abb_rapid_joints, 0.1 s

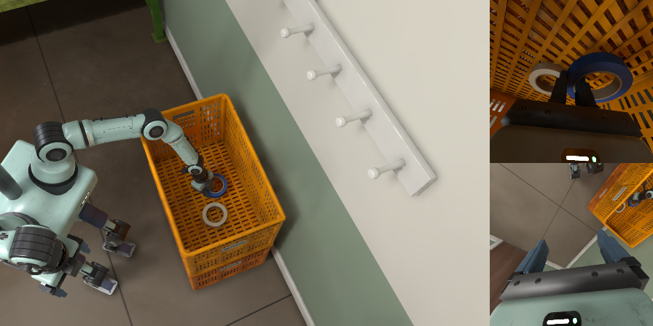R joints -70 7 -46 63 -18 112 16, 287 -174 1235, 0 0 -100, 0 100 0, 94. L joints 42 77 9 68 -25 9 -40, 379 392 459, 26 -8 -96, 29 96 0, 20. Torso joints 288. Camera 664 -239 2237, -9 42 -90, 94 35 6
T_ROB_R: MoveAbsJ [-70.4,6.6,-46.1,62.5,-18.2,112.4,16.0], vmax, fine, tool0;
T_ROB_R: g_MoveTo 94.0;
T_ROB_L: MoveAbsJ [42.2,76.9,9.2,67.7,-25.4,9.2,-39.7], vmax, fine, tool0;
T_ROB_L: g_MoveTo 20.0;
Set_torso [288.0];

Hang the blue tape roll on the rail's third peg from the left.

T_ROB_R: MoveAbsJ [-63.6,3.5,-36.1,68.2,-20.0,111.2,19.5], vmax, fine, tool0;
T_ROB_L: MoveAbsJ [43.7,77.8,7.7,70.5,-27.4,6.6,-38.4], vmax, fine, tool0;
T_ROB_L: g_MoveTo 0.0;
Set_torso [313.5];
